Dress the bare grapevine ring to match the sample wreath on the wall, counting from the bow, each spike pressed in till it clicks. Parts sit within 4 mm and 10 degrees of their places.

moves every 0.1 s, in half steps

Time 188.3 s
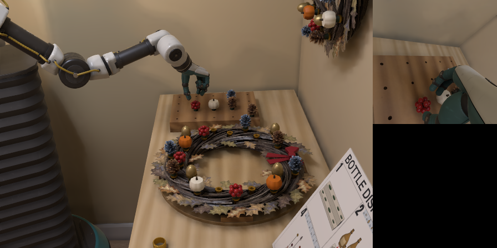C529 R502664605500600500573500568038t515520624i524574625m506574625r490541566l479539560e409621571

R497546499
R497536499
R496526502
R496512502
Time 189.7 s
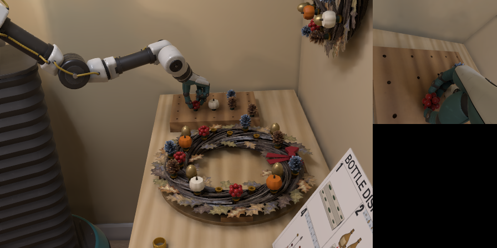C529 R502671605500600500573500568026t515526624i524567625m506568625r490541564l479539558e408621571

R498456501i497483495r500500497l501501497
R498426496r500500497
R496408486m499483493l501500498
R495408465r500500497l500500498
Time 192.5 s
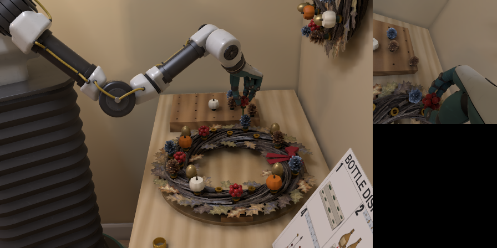C529 R541643548500600500568500573026t515527624i524567625m505567625r490542556l478541551e452621514

B515466507
B510479504
hold
hold
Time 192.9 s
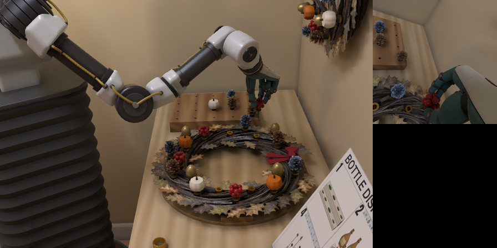C529 R550643544500600500567500574026t515527624i524567625m505567625r490542556l478541551e461621509

hold
hold
hold
hold
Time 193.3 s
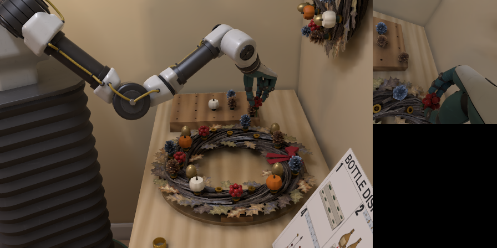C529 R548643544500600500567500574026t515527624i524567625m505567625r490542556l478541551e461620509

hold
hold
hold
hold
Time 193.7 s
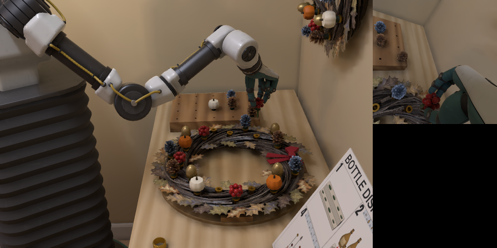C529 R549643544500600500567500574026t515527624i524567625m505567625r490542556l478541551e461620509

hold
hold
R496524502
R495550504
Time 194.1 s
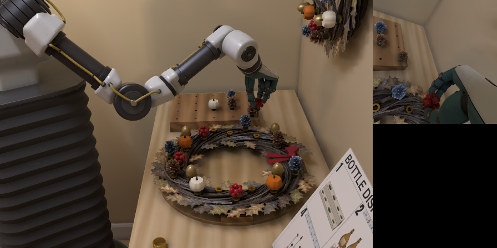C529 R549644544500600500567500574026t515527624i524567625m505567625r490542556l478541551e461621509

R495572504
R497568503
R496558502
R496548502
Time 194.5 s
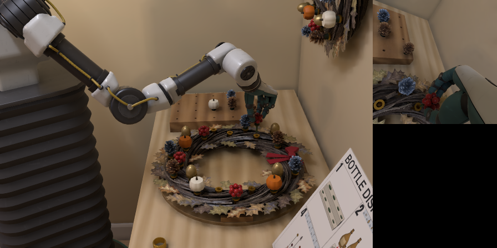C529 R549657545500600500567500574026t515527624i524567625m505567625r490542556l478541551e458624510

R498540501
R498538501
R498534501
R496530500
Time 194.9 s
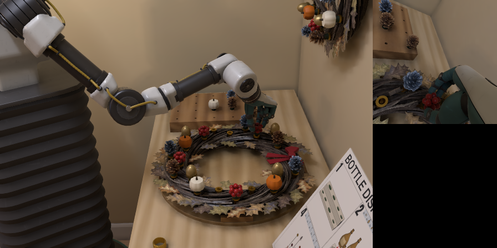C529 R549665545500600500567500574026t515527624i524567625m505567625r490542556l478541551e457625511

R496522502
R496528500
hold
R498524501
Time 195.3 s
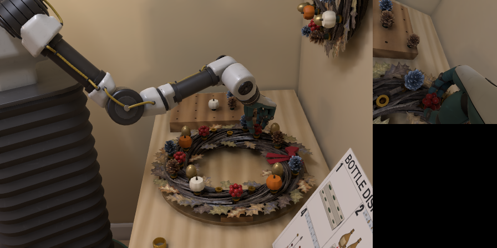C529 R549666545501600500567499574025t515526624i523566625m505567624r490542556l478541551e456625511

R498512501
R498500501
R498494501
R498490501
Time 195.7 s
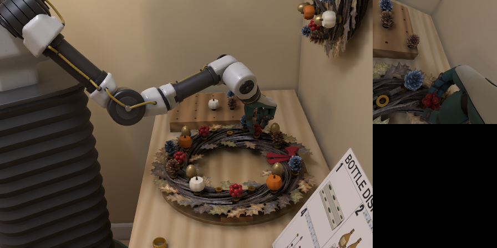C529 R549665545500600500567500574026t515526624i524567625m505567625r490542556l478541551e457625511

R498488501
hold
R498490501
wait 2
R498492501t501518495i499491498m500492497
R498496501t499500500i500499500m500499500
Rt500498500i500502500m500502500
R498492501t500496500i500504500m500504500
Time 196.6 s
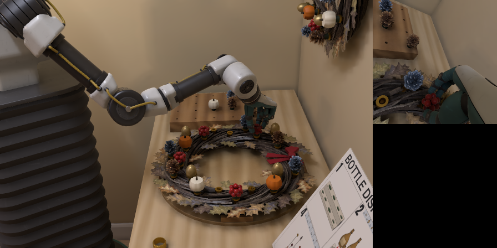C529 R549665545500600500567500574029t515524625i524568626m505568625r490542556l478541551e456625511

R496470500t500494500i500507500m500507500r500499502l500499501
R496446506r500497503l501498505
R498438534t500498500i500502500m501502500r500499506l500499504
R501448568r500499504l500499503
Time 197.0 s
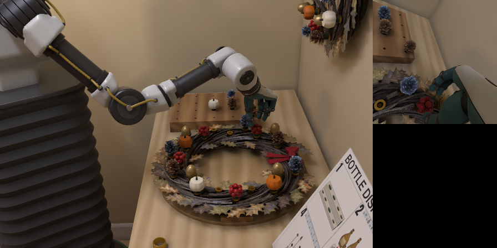C529 R549658546500600500567500574041t515519625i524574626m505574625r490540559l479540554e458624511

R503470596r500500503l500500502
R503488607t500501500r500500502
R502500609r500500502l501500502
R503504607r500500502
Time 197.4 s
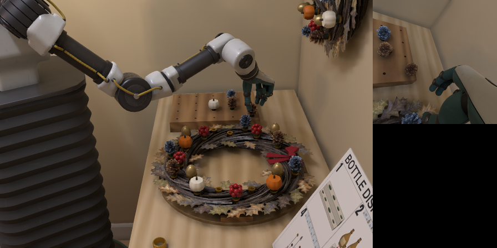C529 R550655565500600500567500574039t515520624i524573625m506573625r490540563l478539556e459621528

R502506605r500500502l500500502
R502508600r500500502l500500502
R501512583
R500514562
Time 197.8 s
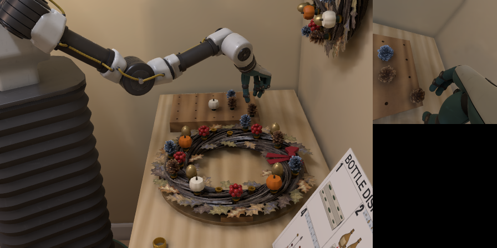C529 R550657584499600500567501574038t515520624i524573625m506573625r490540565l479539559e460615542

R498510534l500500501
hold
R498496501
hold
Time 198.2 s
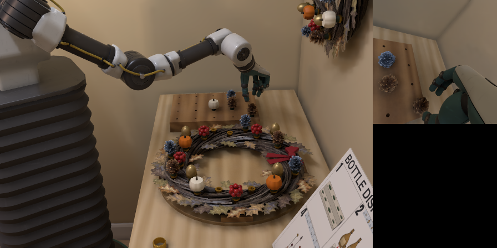C529 R551659588500600500567500574038t515520624i524573625m506573625r490540566l478539560e460613544

hold
R498518501i500501500
R498538501
R496550502
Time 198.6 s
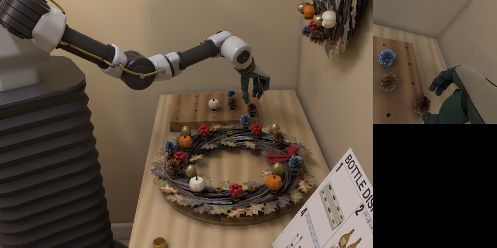C529 R551662588500600500567500574039t515520624i524574625m506573625r490540566l478539560e461613545

R498544501m500501500
R496534502
R496524500
R496512500
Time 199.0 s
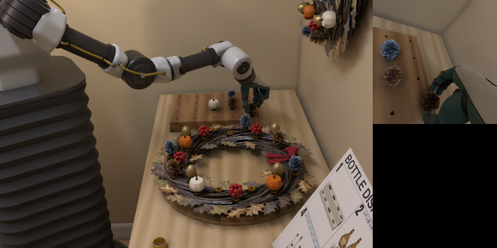C529 R551670588500600500567500574039t515520624i524574625m506574625r490540566l478539560e461613545

hold
hold
hold
Rt500511500i500488500m500488500
R498496501t500505500i500497500m500498500
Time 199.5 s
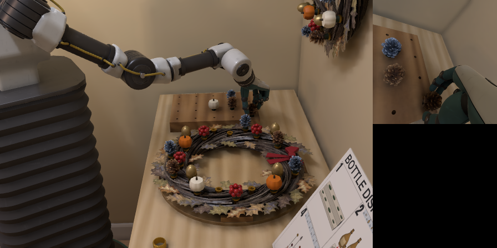C529 R551671588500600500567500574036t515522625i524572626m506572625r490540566l478539560e461613545

Ri500496500m500497500
Rt500504499i499497499m500498499
Rt500510497i499492498m500493498r500500499l501500498
Rt501517496i499490498m500491498r500500497
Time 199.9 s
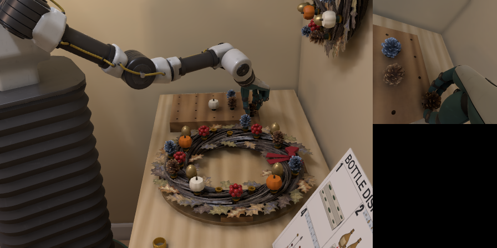C529 R551671588500600500567500574029t515525624i524568625m506569625r490540565l479539559e461613545

R498478501t501519495i499490498m500491497l501500497
R498446501i499491498r500500497
R497412499r500500497l500500498
R495390498500496500500t502518495l500500498
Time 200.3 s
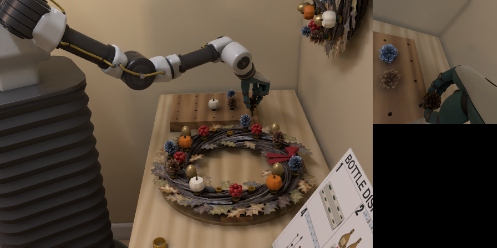C529 R551663588500600500567500574027t515525624i524567626m507568625r491540562l479539556e460613544

R493386481500494500500r500500497l500500498
R492394453500492500500
R487422420500490500500r499500497l500501498
R483452398501490502500
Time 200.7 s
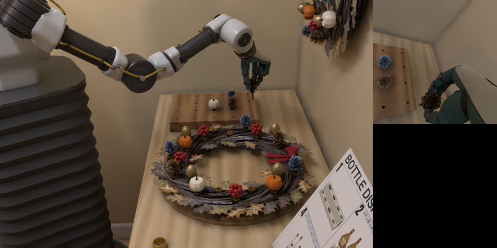C529 R550644581501600500563499577027t515526624i524567626m507568625r491540559l479540554e462615539

R481476383501490502500
R480490377499490503500r500501499l500501498
R479496379498490501500
R479498379500490500500
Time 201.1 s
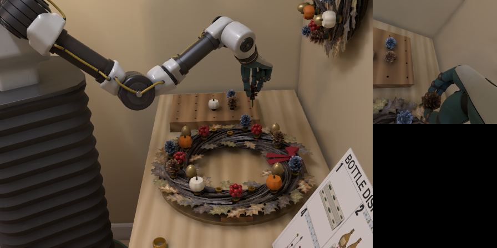C529 R547642558500600500558500581027t515525624i524567626m507568625r490541557l478541552e462620520

R480498381500492500500r500501499l500501499
R481496379501492502500
R481496379501492502500
R481496379500490500500r500502499
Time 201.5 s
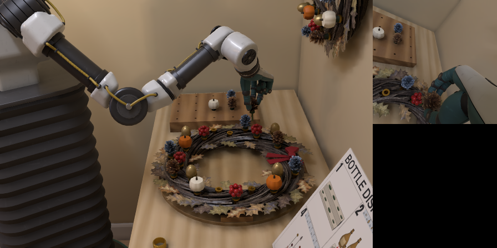C529 R544642535500600500554500584027t515525624i524567626m507568625r490541556l478542551e460619496

R480496381500490500500
R481496379500490500500
R479496379501492502500
R481496379500492500500
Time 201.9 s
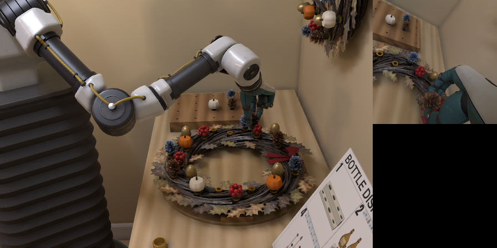C529 R541642512500600500548500588027t515526624i524567626m507568625r490543556l478542551e455610472

R480496381500492500500
R480498381500490500500
R482510385500492500500
R483526393500492500500
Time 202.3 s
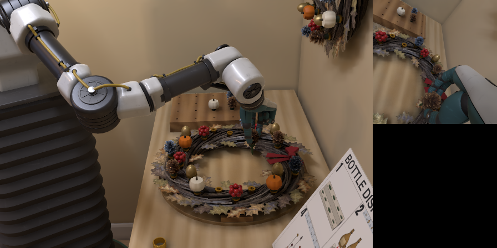C529 R538642490500600500543500590027t515526624i524567626m507568625r490543556l478542551e451596456

R485542416500492500500
R490552445498490501500
R494544477498492501500t503518495m499492497
R496524495
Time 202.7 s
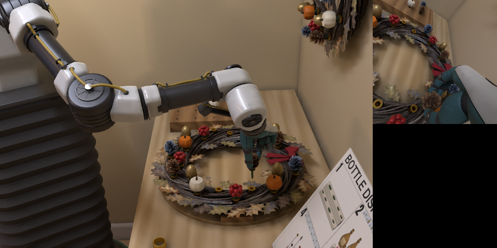C529 R537651477500600500538500592027t515526624i524567626m506568625r490543556l478542551e451596456

hold
hold
R496496502500500500500
Rt501512497i498493498m500495498
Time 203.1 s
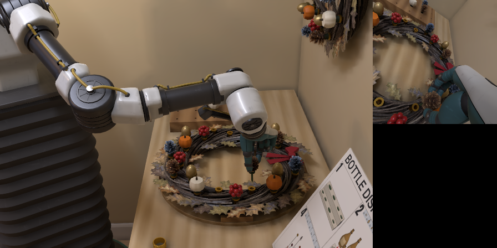C529 R536652477500600500538500593027t516526624i524567626m506568625r490543556l478542551e451596456

hold
R499498503m500495499
R498512501
R496526500
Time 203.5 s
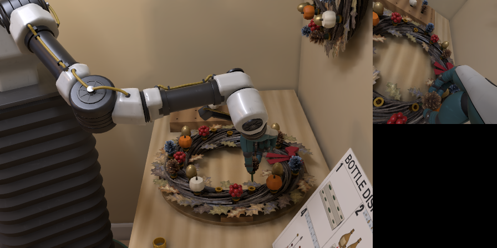C529 R537653477500600500537500593028t516525624i523567625m506568625r490543556l478542551e451597457

R496536500
R497538499
R498538501
R496536502
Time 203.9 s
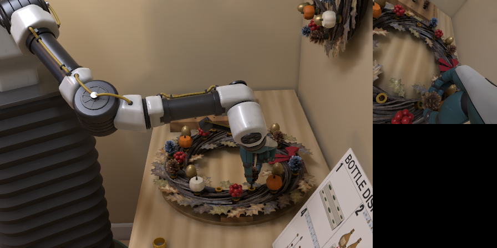C529 R536661477500600500538500593027t516525624i523567625m506568625r490543556l478542551e451601460

R497524503t500513497
hold
R496498502
Rt500514497m500494498
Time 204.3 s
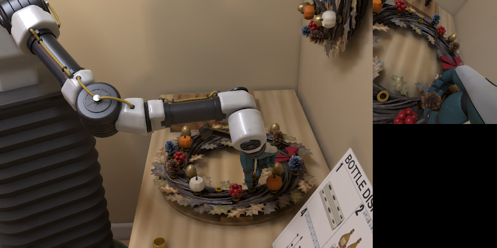C529 R536664477500600500538500593027t516526624i523567625m506568625r490543556l478542551e452603462

Rt500515496i499492498m500493497
Rt500508498i500496499m500496499
R498500501t501500500i500499500m500500501
R497498503t500497500i500502500m500502500
R496490506t500496500i499504500m500504500
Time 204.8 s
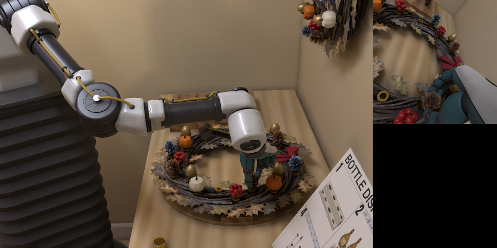C529 R536664477500600500538500593030t516524624i524568626m506569626r490543556l478542551e452603462

R496486506t500496500
Rt500498500i500503500m500503500
Rr500498504l501498502
Rl501497504
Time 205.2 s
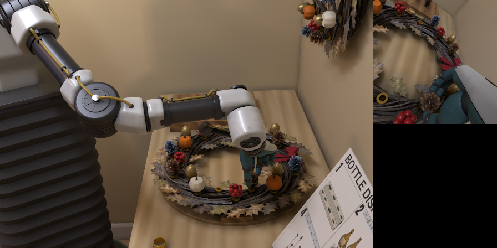C529 R536663477500600500538500593037t515521624i523572626m506573626r490543556l478542551e451603461

R496496502m501500500r500498507l500499504
Rt500506500i500494500m501494500r500499508l500499507
Rt500510500
Rt500507500i500494500m500494500
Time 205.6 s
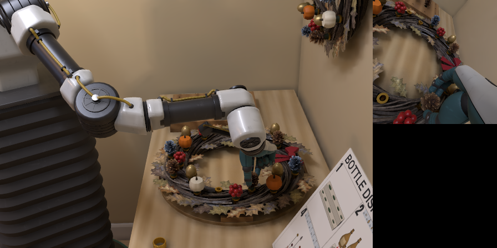C529 R536663477500600500538500593030t515524624i524568626m507570626r490540565l478539558e451602461

Rt500499500i500496500m500498499
Rt501512497i499493498m499492497r500500499l501500499
Rt502526492i498487496m499487495r500500497l501500497
R496498502t504536486i498484494m499483493
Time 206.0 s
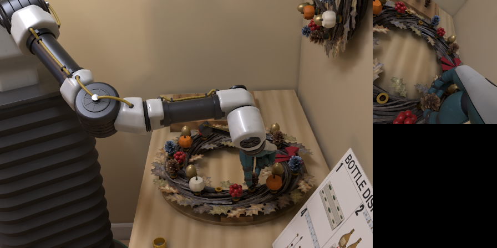C529 R536663477500600500538500593026t515525624i524566625m506567625r490540565l479539558e451602461

R496506502r500500497l501500497
R496514502t503535486i498483494m500483493r500500497l501500498
R496520502l500500498
R496522502r500500497l500500498
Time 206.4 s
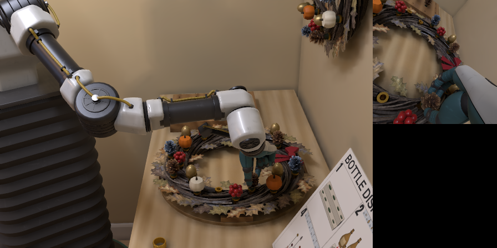C529 R536664477501600500538500593025t516527624i524566625m506567625r491540562l479539555e452603462

R497522503
R497520503r500500497l500501498
R497508503
R497498503
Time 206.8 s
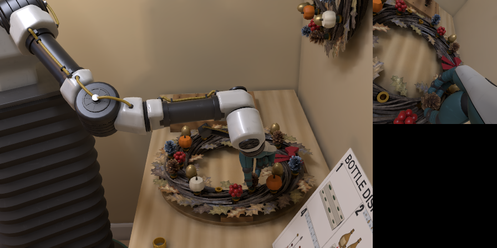C529 R536664477501600499538500593025t515527624i525565625m506567625r491540559l479540553e452603462

R497490503r499501498l500501498
R497486503
R497486503
hold
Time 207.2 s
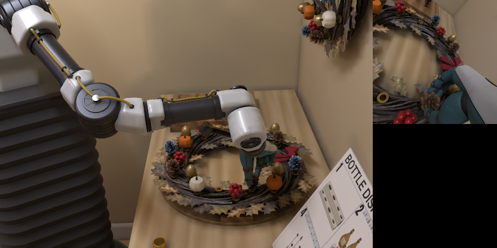C529 R536663477500600500538500593025t515527624i525566625m506567625r490541557l478541551e451602461

Rt503533486r500502499l500501500
R496490502
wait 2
R496494502t502522493i498489497m500488496
R496496502t500505499i499497499m500497499
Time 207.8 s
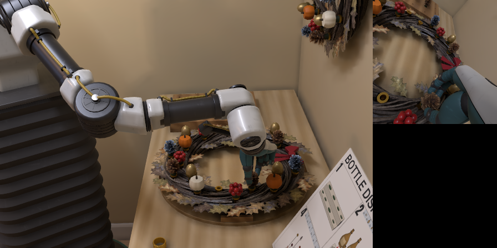C529 R536663477500600500538500593025t516527624i525566625m506568625r490543556l478542551e451602461

Rt500498500i500501500m500501500
R497492503t500497500i500504500m500503500
R497468508t500494500i500507500m500507500r500499501l500499501
R497448517500502500500t500493500i499508500m500507500r500498504l501498503
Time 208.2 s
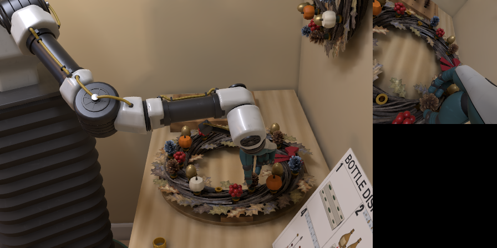C529 R536661478500600500538500593032t515523624i525570625m506571626r490542556l478542551e451602460

R498452552500504500500t500496500i499504500m500503500r500499503l501497504
R497472589500508500500r500499507l501499505
R497488618500510500500t500501500l500499503
R499492622500510500500
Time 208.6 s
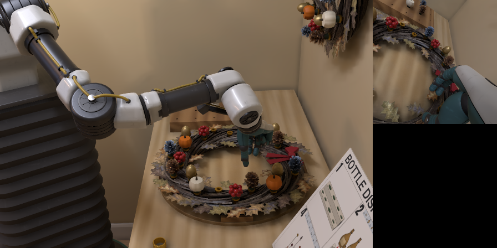C529 R536655491500600499541500591040t515519624i524574625m506574626r490540563l479539556e449603460

R501494621502510499500r500500502l500500502
R500496619502508499500r500500502
R498496620500510500500
R499494622500510500500l500500502
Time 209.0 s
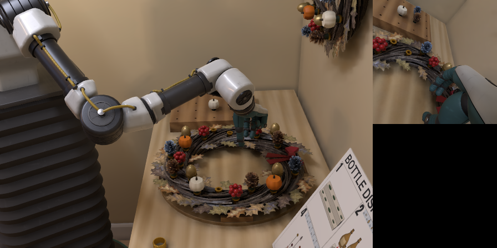C529 R536655514500600500547500588039t515520624i524574625m506574626r490540566l478539558e450615472

R499494622500510500500
R499494622500508500500
R500494619500508500500l501500500
R500494619499510498500
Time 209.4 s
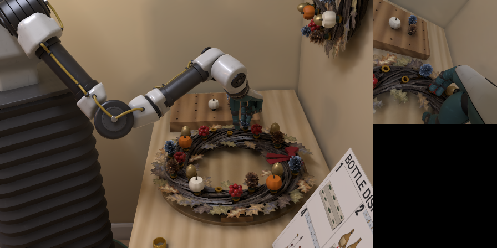C529 R536654536500600500552500585039t515520624i524574625m506574626r490540566l478539560e452625493

R498494620499510498500
R497494618499510498500
R497494618500510500500
R498494620500510500500
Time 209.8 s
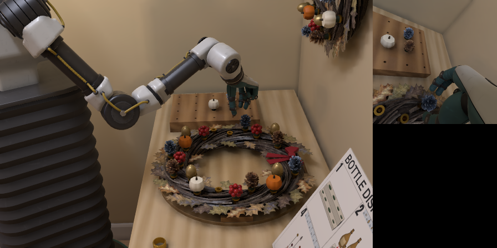C529 R536654558500600500558500582039t515520624i524574625m506574626r490540566l479539559e451629517

R498494620500508500500
R498494620499508498500
R498494615499510498500
R497494612499510498500
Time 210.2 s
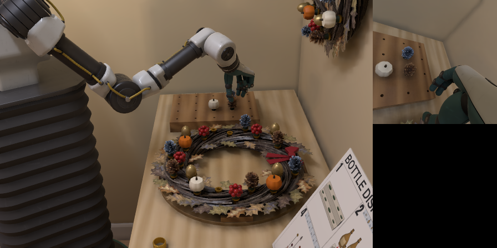C529 R536654581500600500563500578039t515520624i524574625m506574626r490540566l479539559e450626538

R497492594500510500500
R497494574500508500500
R500494542499506498500
hold
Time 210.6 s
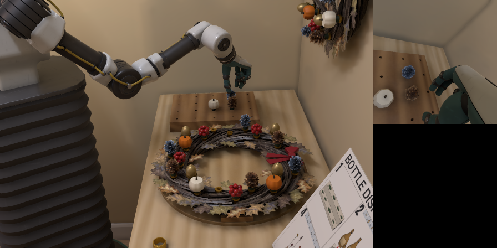C529 R536653595499600500567501574039t515520624i524574625m506574626r490540566l479539559e449621549

hold
hold
hold
hold
B500501500
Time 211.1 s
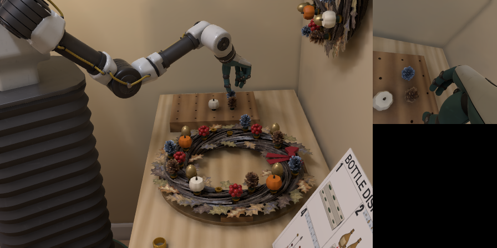C529 R536653596500600500567500574039t515520624i524574625m506574626r490540566l479539559e449621550

B503508500
B506518500
R496498506500500500500 B508523500
B506517500
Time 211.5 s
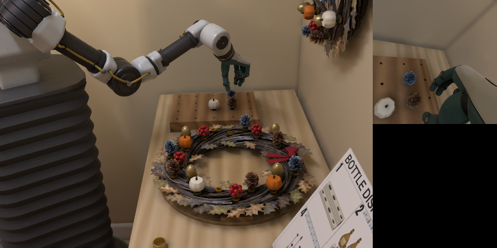C529 R535653601500600500567500574039t515520624i524574625m506574626r490540566l479539559e448621556

hold
R499496489
hold
hold
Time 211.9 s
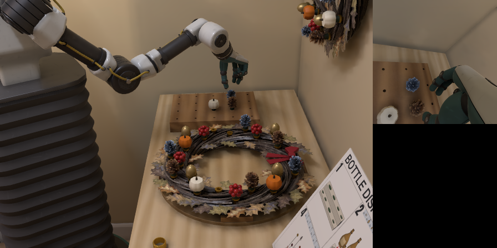C529 R535653603500600500567500574039t515520624i524574625m506574626r490540566l479539559e448621557

hold
hold
hold
hold
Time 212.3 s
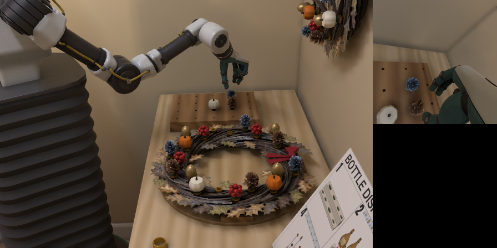C529 R535653604500600500567500574039t515520624i524574625m506574626r490540566l479539559e448621558

hold
hold
hold
R496518502
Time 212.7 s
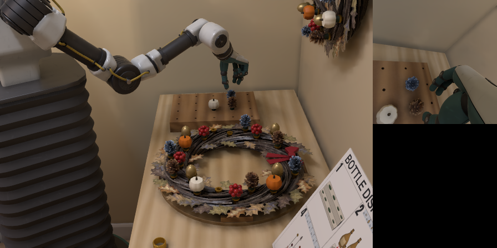C529 R535653603500600500567500574039t515520624i524574625m506574626r490540566l479539559e448621557

R497538503
R496556502
R498554501
R497552499
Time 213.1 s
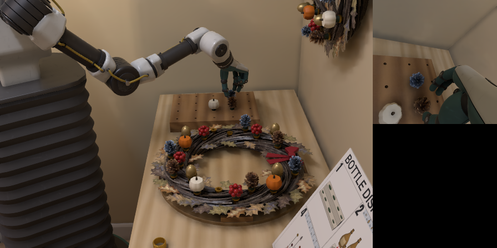C529 R535662604500600500567500574039t515520624i524574625m506574626r490540566l479539559e447622556

R497546499
R497536499
R496526502
R496512502
